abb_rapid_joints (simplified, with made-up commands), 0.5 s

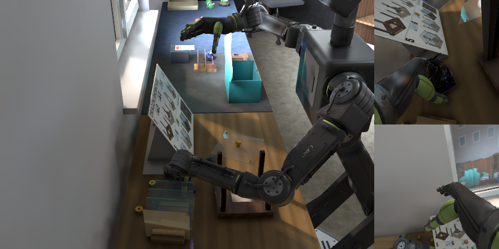R joints 94 59 -67 140 -141 67 -56, 455 -93 1278, 50 72 -47, 86 -36 35, 96, tips 15 -12 123, 21 106 124, 4 106 125, -13 107 122, -28 104 102. L joints 45 26 -51 72 76 -63 -50, 527 96 814, 0 -1 -100, -26 97 -1, 83, tips 15 3 124, 23 -95 126, 6 -95 125, -10 -40 66, -21 -39 60. Torso joints 463. Camera 480 1144 1754, 1 -84 -54, -100 0 -2
T_ROB_R: MoveAbsJ [93.6,59.0,-67.2,139.9,-141.2,66.8,-55.9], v10, fine, tool0;
T_ROB_R: g_MoveTo 96.0;
T_ROB_R: Set_thumb [14.9,-12.0,123.1];
T_ROB_R: Set_index [21.1,105.6,124.2];
T_ROB_R: Set_middle [3.9,106.3,125.3];
T_ROB_R: Set_ring [-12.5,106.7,121.6];
T_ROB_R: Set_little [-28.1,104.3,102.2];
T_ROB_L: MoveAbsJ [44.7,26.1,-50.6,72.0,76.0,-63.3,-50.2], v10, fine, tool0;
T_ROB_L: g_MoveTo 82.7;
T_ROB_L: Set_thumb [15.4,2.5,124.3];
T_ROB_L: Set_index [23.3,-95.1,125.8];
T_ROB_L: Set_middle [6.4,-95.3,125.0];
T_ROB_L: Set_ring [-9.9,-39.9,66.4];
T_ROB_L: Set_little [-21.4,-38.9,59.7];
Set_torso [463.0];

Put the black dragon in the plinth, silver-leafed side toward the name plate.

T_ROB_L: MoveAbsJ [44.6,26.0,-50.6,71.8,76.0,-63.2,-50.4], v10, fine, tool0;
T_ROB_L: g_MoveTo 65.5;
T_ROB_L: Set_thumb [15.3,-6.8,124.1];
T_ROB_L: Set_index [23.2,-86.0,125.0];
T_ROB_L: Set_middle [6.3,-86.3,125.0];
T_ROB_L: Set_ring [-10.0,-40.0,66.0];
T_ROB_L: Set_little [-21.0,-39.2,59.8];
